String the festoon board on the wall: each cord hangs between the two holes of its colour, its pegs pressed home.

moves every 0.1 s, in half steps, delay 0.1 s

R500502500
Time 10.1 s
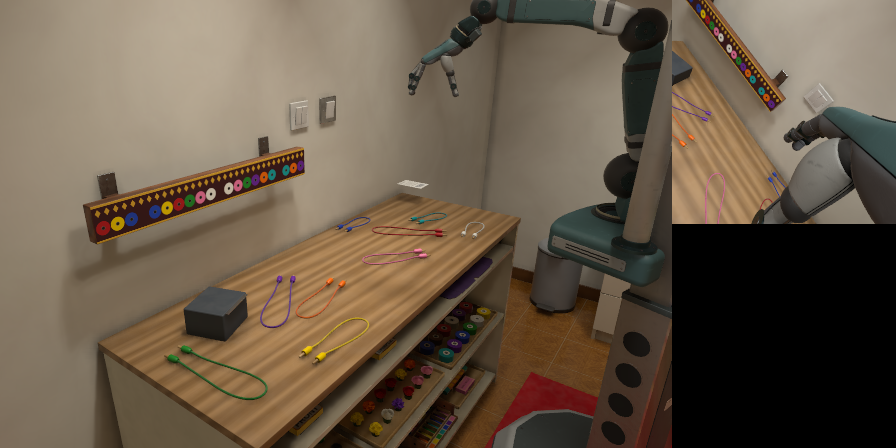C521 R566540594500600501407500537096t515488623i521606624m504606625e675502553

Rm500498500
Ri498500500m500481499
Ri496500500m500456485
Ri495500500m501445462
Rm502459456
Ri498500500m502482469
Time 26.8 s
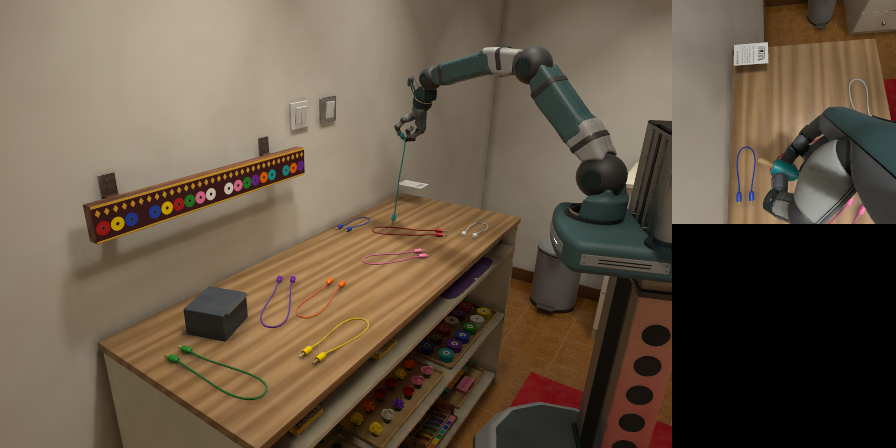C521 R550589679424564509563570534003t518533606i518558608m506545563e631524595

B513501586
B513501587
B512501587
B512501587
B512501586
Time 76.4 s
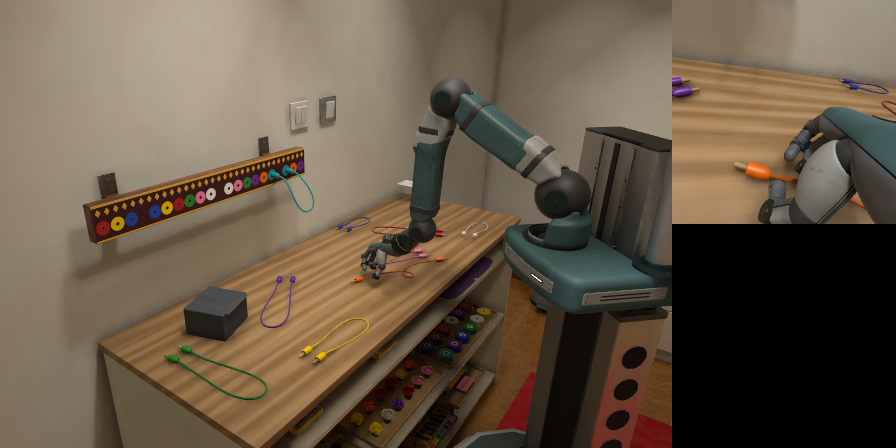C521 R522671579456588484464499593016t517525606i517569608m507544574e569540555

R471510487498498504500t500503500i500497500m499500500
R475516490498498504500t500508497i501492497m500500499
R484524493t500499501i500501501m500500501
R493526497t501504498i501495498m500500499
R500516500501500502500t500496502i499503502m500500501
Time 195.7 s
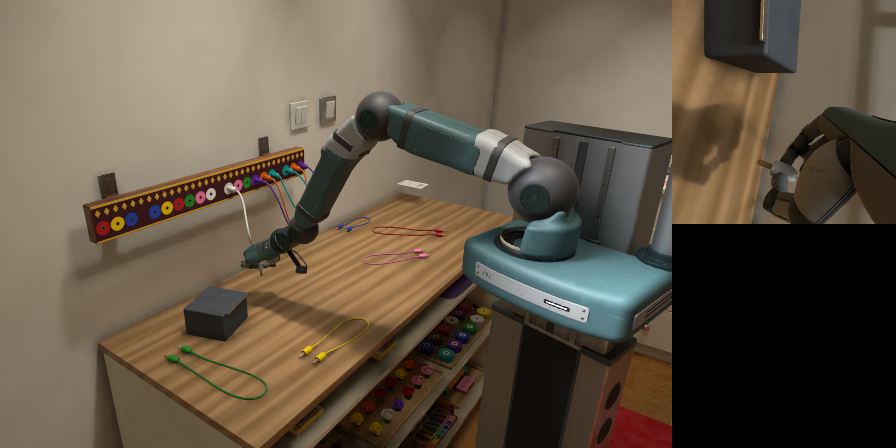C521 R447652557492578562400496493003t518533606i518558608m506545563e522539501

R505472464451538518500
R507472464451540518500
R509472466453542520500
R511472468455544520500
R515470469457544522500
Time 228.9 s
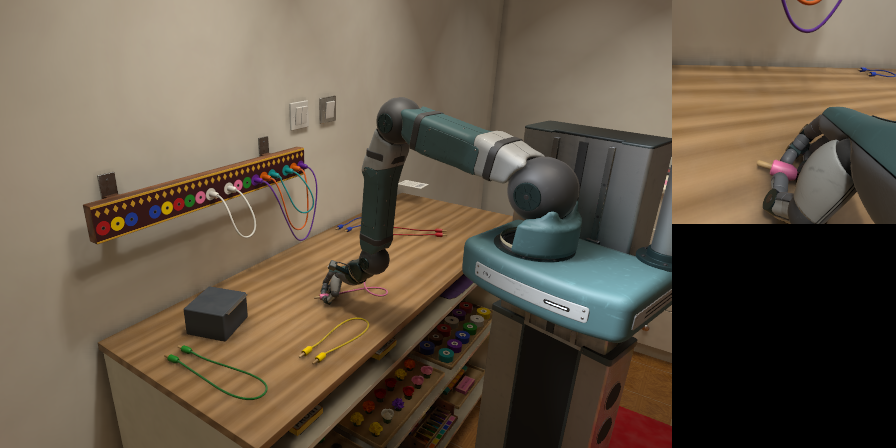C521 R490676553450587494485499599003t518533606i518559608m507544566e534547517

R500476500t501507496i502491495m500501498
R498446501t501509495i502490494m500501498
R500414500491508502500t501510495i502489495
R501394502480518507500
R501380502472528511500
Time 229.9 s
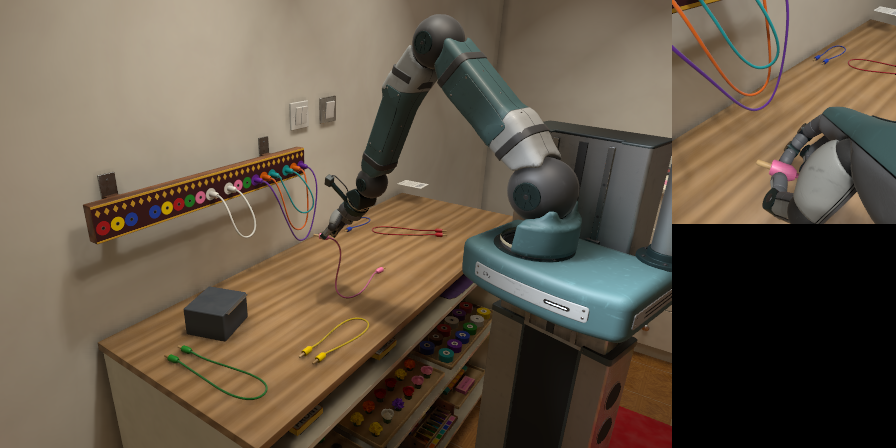C521 R490627553436576486520534592003t518533606i519558608m507545563e548507501

R497368497487516503500
R493370495493508501500
R484380487488508502500
R472390477481516503500
R452404459469528503500
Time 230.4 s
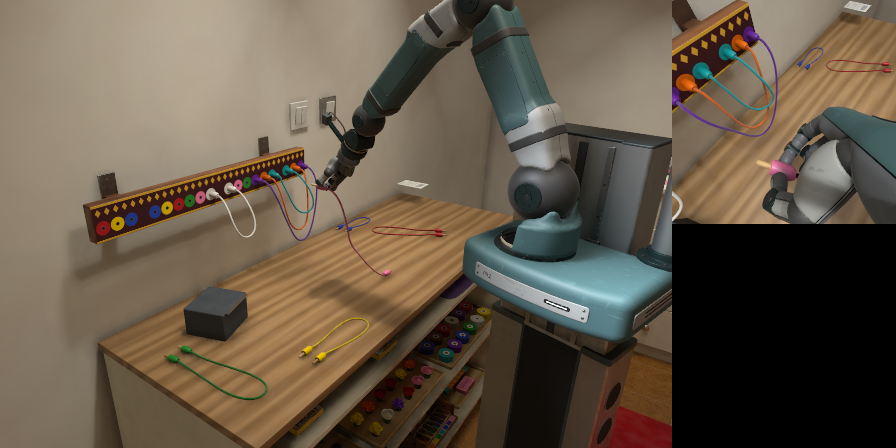C521 R488593551432572486531546583003t518533606i519558608m507545563e563490483

R438418445461538504500
R436424444463538500500
R444428450472532498500
R463432466483518499500
R479440481
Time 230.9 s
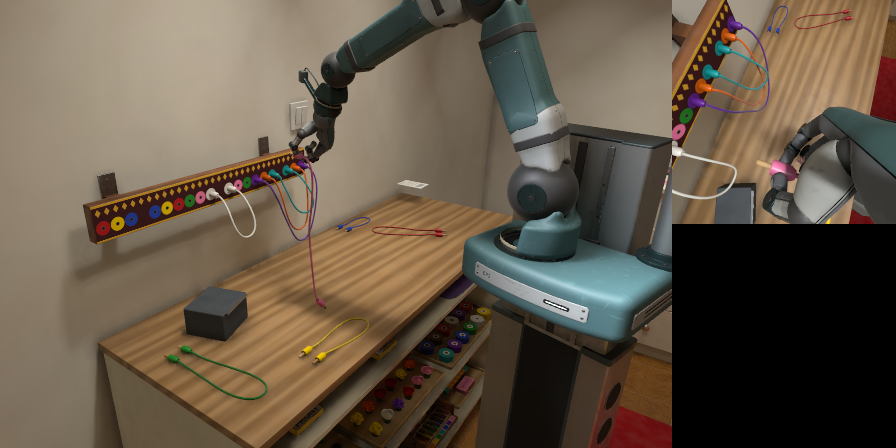C521 R475570539427567488551567554003t518533606i519558608m507545563e564487475

R491466492
R496490495
hold
hold
hold
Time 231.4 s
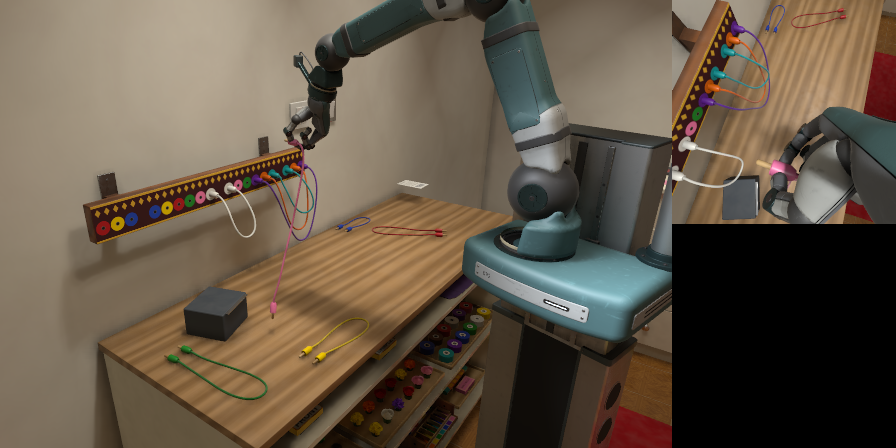C521 R473564538427567487552567553003t518533606i519558608m507545563e565486474

hold
hold
hold
hold
R486522512
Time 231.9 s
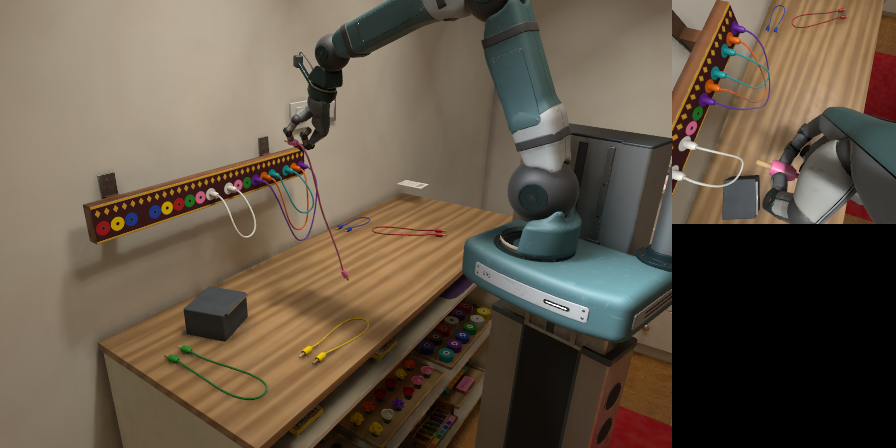C521 R473564537427567487552567553003t518533606i519558608m507545563e565486473

R470542526500498500500
R445552547
R426554561501498502500
R415556567
R414560568
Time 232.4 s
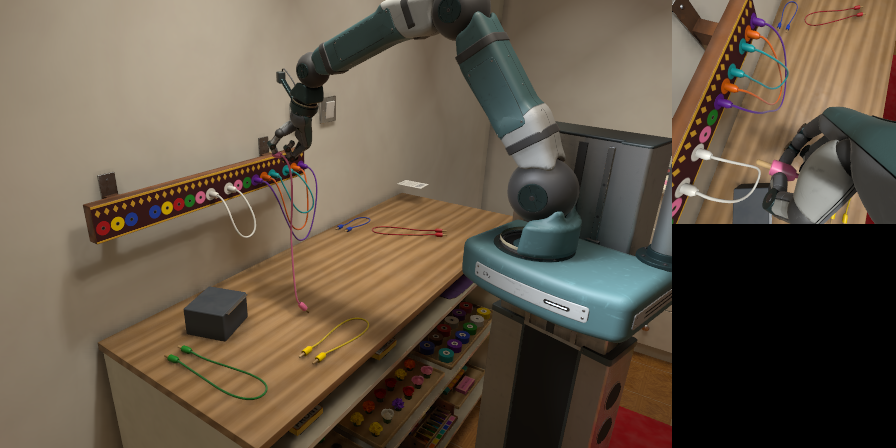C521 R460575548427567486551567554003t518533606i519558608m507545563e554493483

R421574555
R433586539
R456584532
R475576532
R478552532
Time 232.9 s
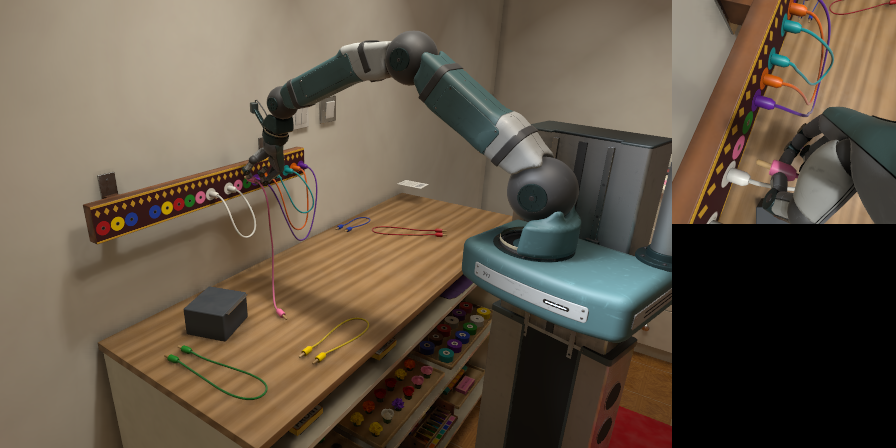C521 R443595560427567486551567554003t518533606i519558608m507545563e536514496

R474528528
R482512516
hold
hold
hold
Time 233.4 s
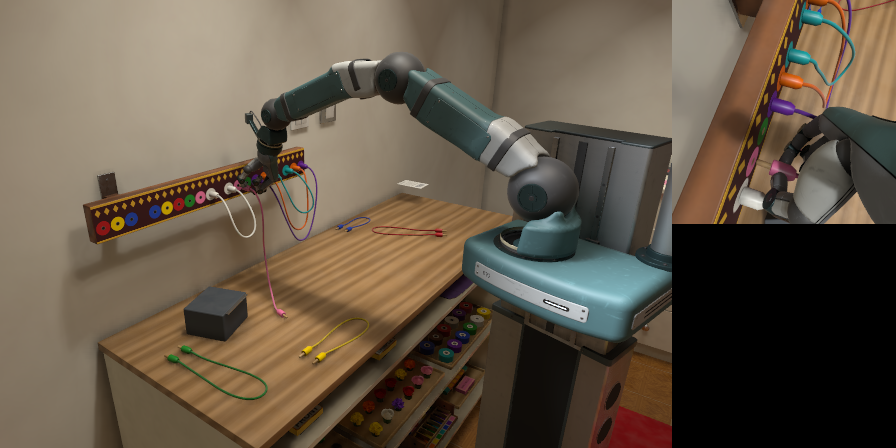C521 R439600565427567487551567554003t518533606i519558608m507545563e531523501

hold
R500502500500500500500
hold
hold
R497502500499502498500
R496502501
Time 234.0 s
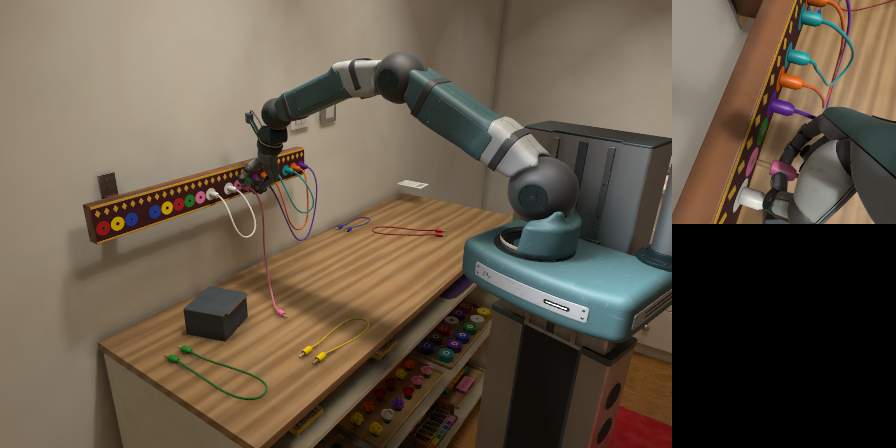C521 R439600565427567487551567554003t518533606i519558608m507545563e531523501

R494502502
R493502504
R493502504
hold
R498502501
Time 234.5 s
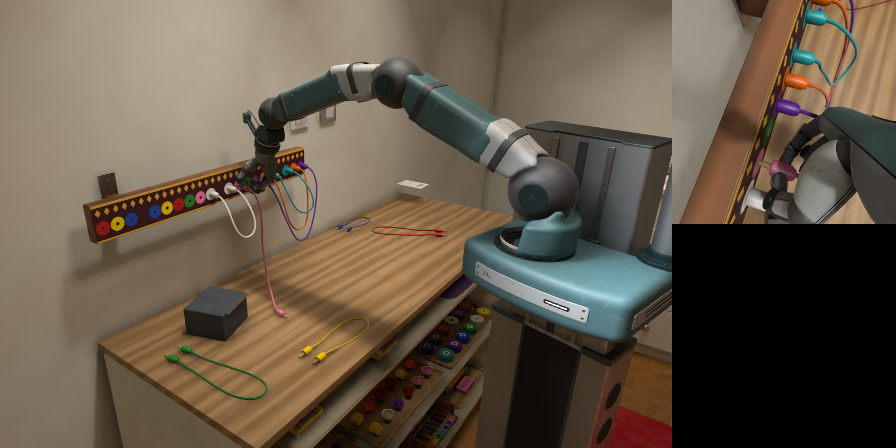C521 R437600566427567487552567553003t518533606i519558608m507545563e530526501

hold
hold
Rt502514493i502487492
Rt503521487i503480486
R501500502t504526483i506477483
R500500503t504526482
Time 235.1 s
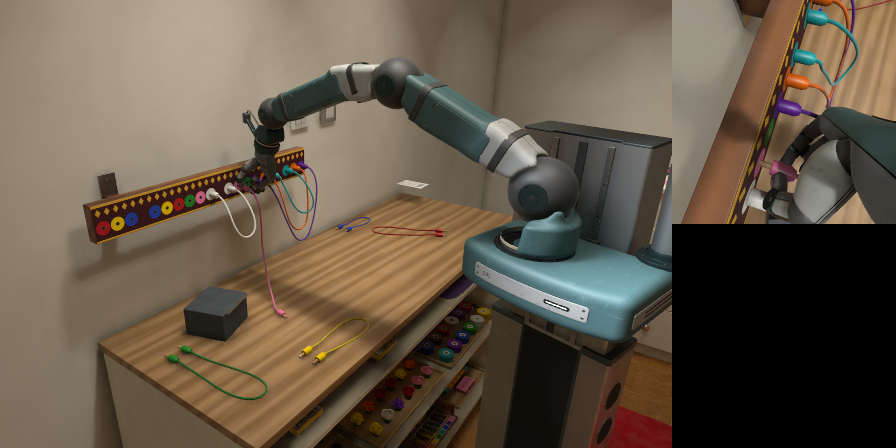C521 R437600566427567487552567553003t518533607i518558608m507545563e530526501

R498498504t504527482i506476482
R495498507
R492500509
R491500511
R488500510
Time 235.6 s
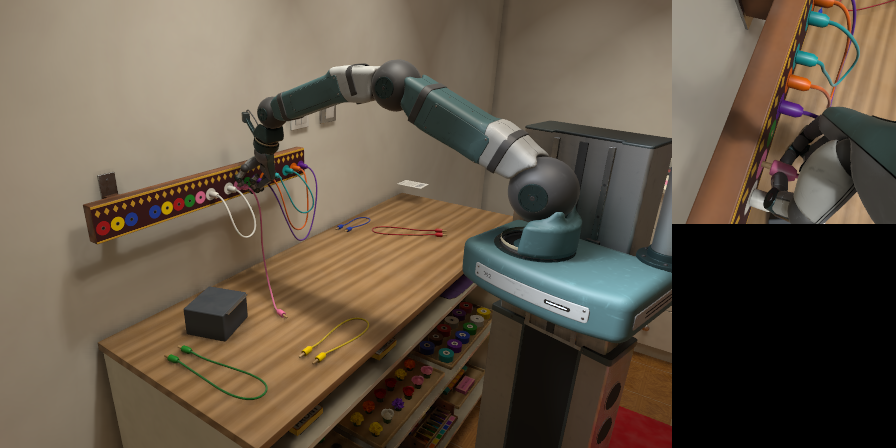C521 R436600567427567487552567553002t518534607i518558608m507545563e529527502

R488500510
R488500510
R485500513
hold
R489500509501500502500
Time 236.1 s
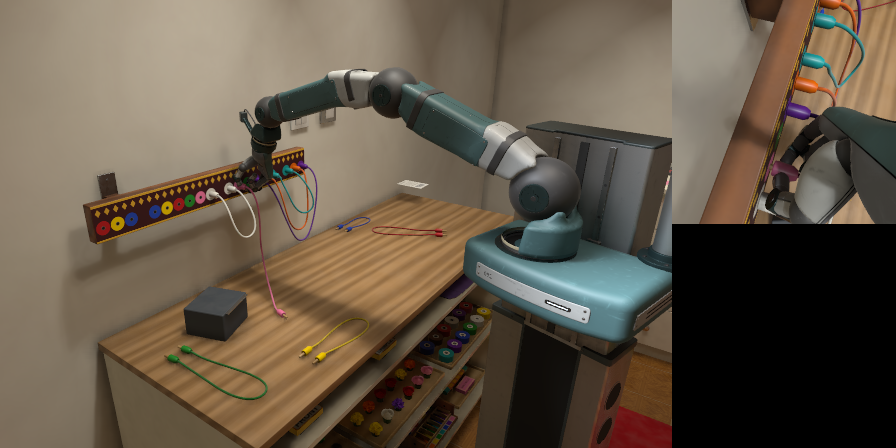C521 R435600568427567487552567553002t516534607i518558609m507545563e528531503

hold
hold
hold
R497500503t505523484i506477483
R498500501t502512494i502488494
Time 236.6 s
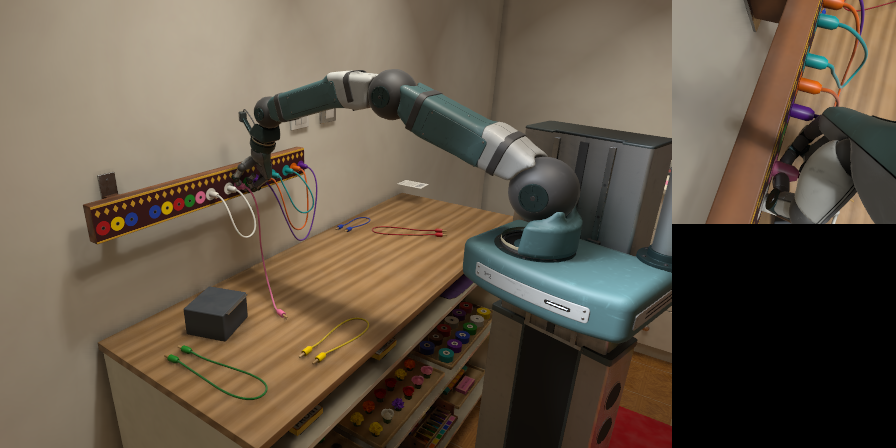C521 R434600568427567487552567553002t516534607i518558609m507545563e528531503

R500500500t500499500i500500501
Rt500497500i500502500
R500502500t500495500i500504500
R500502497t500490499i499511498m500499504
R502502496i499511498m500499507
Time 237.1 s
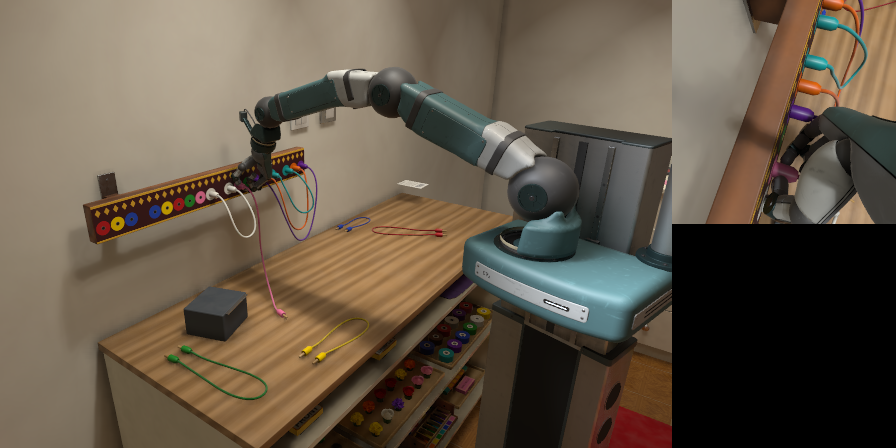C521 R434600569426567487552567553008t516530607i518562609m507545563e528530503

Rt501497500i499509498m500499507
Rm500500506
Rm500500504
R501502502
Ri499500500m500500502
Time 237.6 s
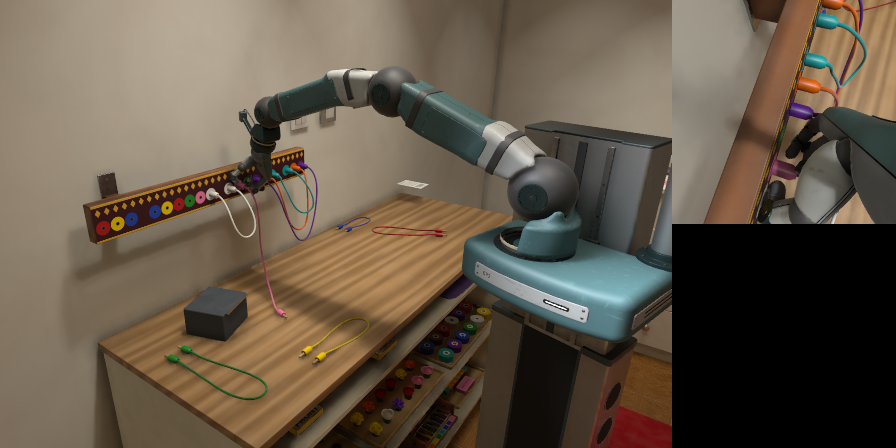C521 R434600568427567487551567553017t517525607i517572607m507543573e528530503

Ri500499500
hold
Ri500499501
Ri500499501
Ri500499501
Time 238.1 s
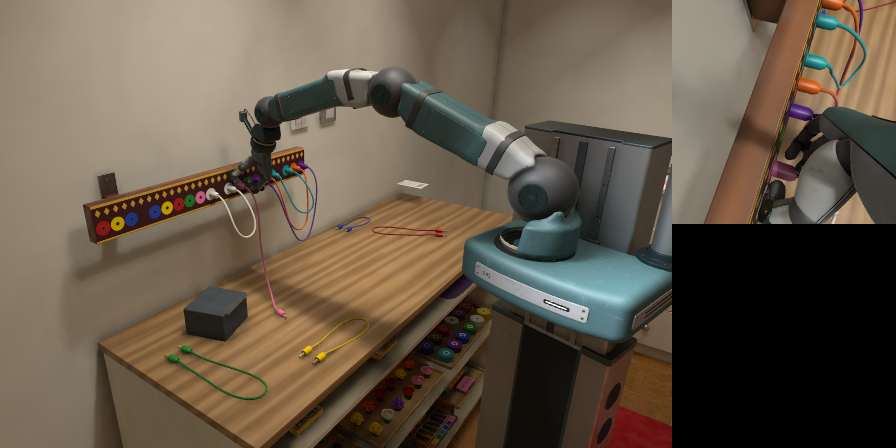C521 R434600568427567487552567553016t517525607i517570607m507543574e528530503

hold
Ri500499500
hold
hold
hold
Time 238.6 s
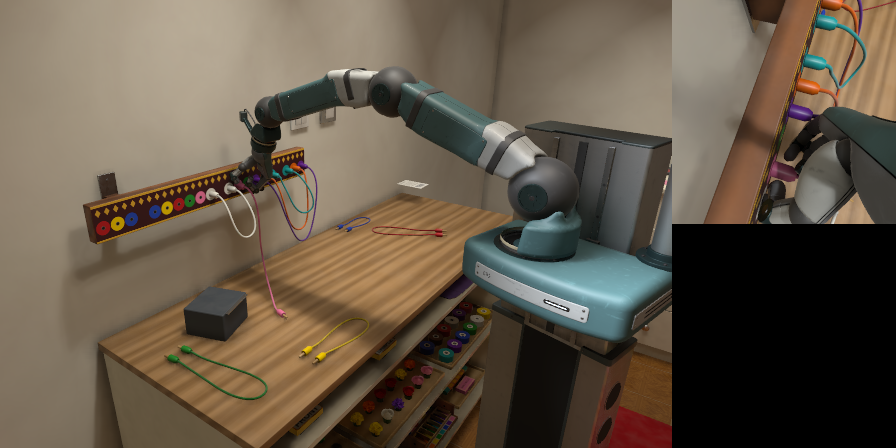C521 R435600568427567487552567553015t517525607i517568608m507543574e528530503

hold
hold
hold
hold
R520490499500502500500
R541476496
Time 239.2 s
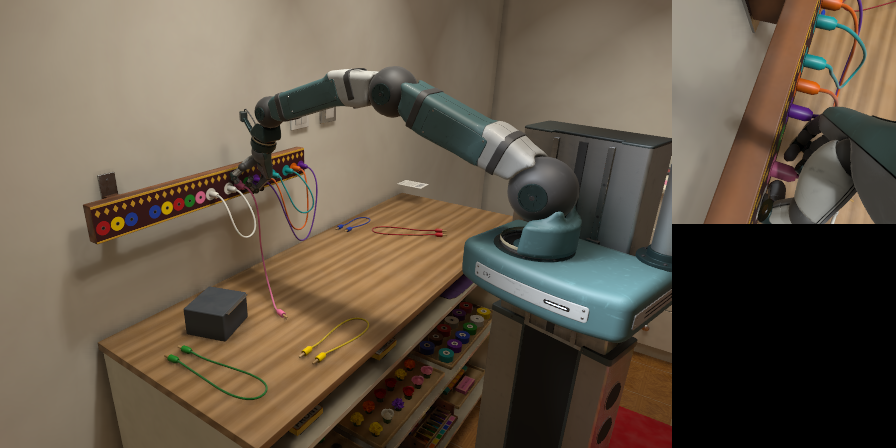C521 R435600568427567487552567553015t517525607i517568608m507543574e528530503

R560460493502502499500
R569456486502498499500
R572466455506480495500
R569484417512460492500
R560508398515448490500
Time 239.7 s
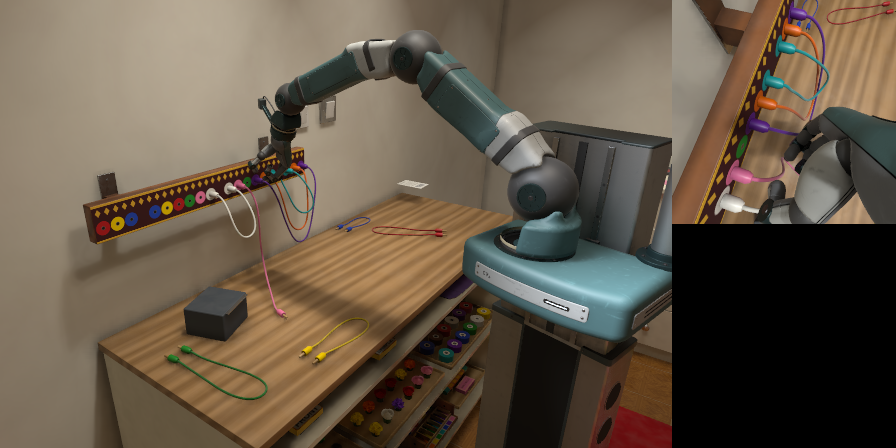C521 R450591564428568486550565557015t517525607i517568608m507543574e539511497

R550532399517442489500
R544560413518440487500
R540582427518440487500
R533604443517446489500
R522622461514452488500
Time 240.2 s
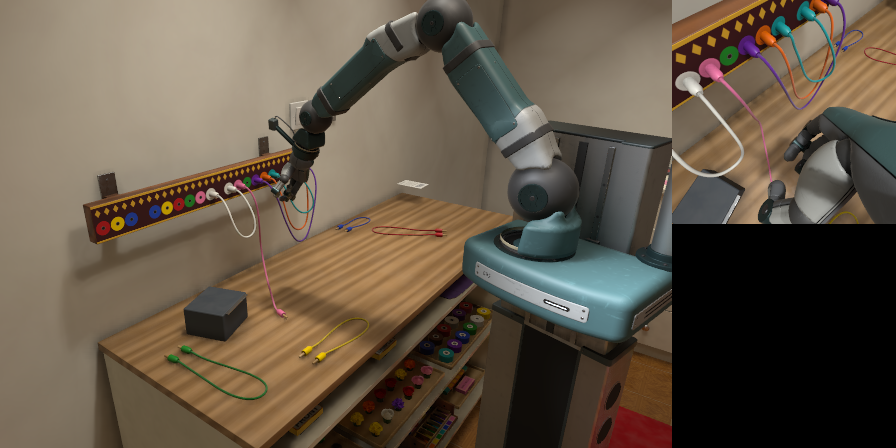C521 R464601539448578465518549585015t517525607i517568608m507543574e548498487

R512632474512458490500
R506632482512460490500
R498624486515454490500
R490608488519448492500
R482570489522446495500
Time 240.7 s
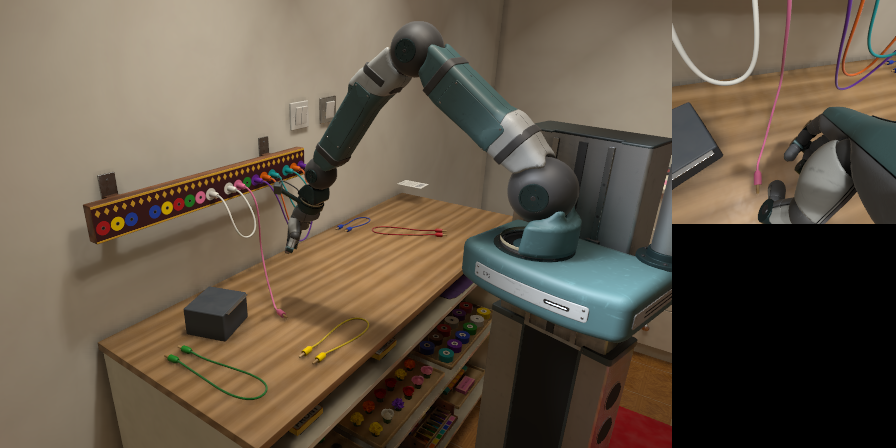C521 R468635531473587459484538591015t517525607i517568608m507543574e536512493

R478530490523448496500
R482512492520458499500
R486514493514470498500
R492512497507484499500
hold
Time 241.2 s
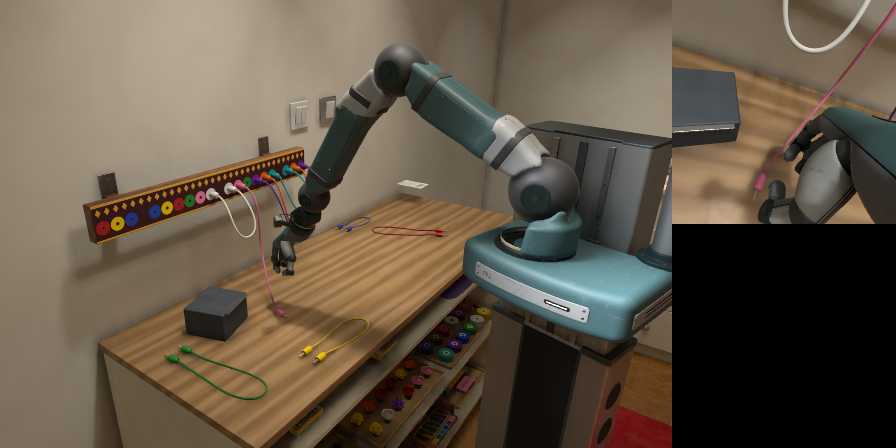C521 R465646529493595469448523582015t517525607i517568608m507543574e530519495

hold
hold
R504512486502504509500t501505500i501495500
R511528472504510520500
R507556468505514527500i500495500
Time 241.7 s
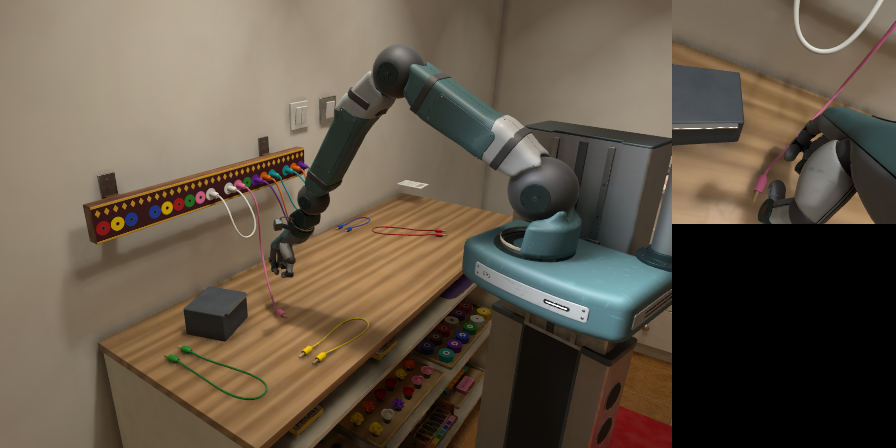C521 R464647528491595470447520582014t517526607i517567608m507543574e529520494

R495582473505516533500i500496500
R478592493501520536500t500501500
R469590513500520534500t499502500
R471580522498514523500t499501500
R483570523499510511500t500501499i501497499m500500499
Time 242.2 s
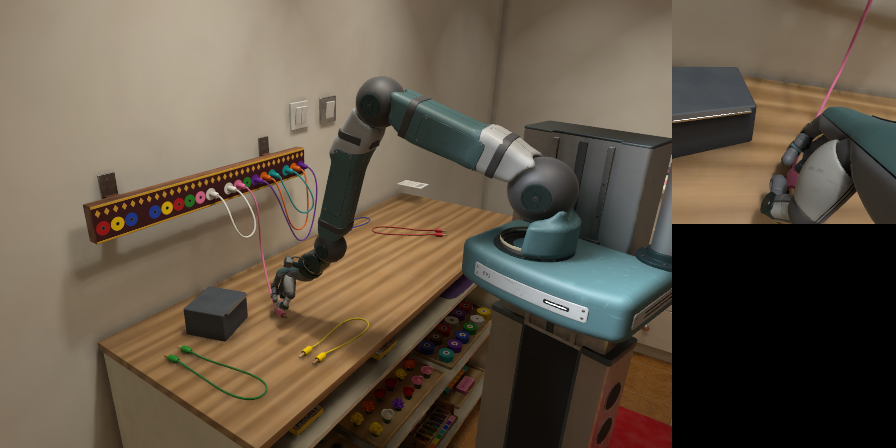C521 R460666525460589477457504590006t518531607i518561608m507543574e521537497

R501546523t500502500i500499500m499500500
R519522526501506502500t500502499i500498499m500500499
R531512527500508500500t500501500i499501500m500501502
R531510527499508498500i500501500
R529504525499508498500
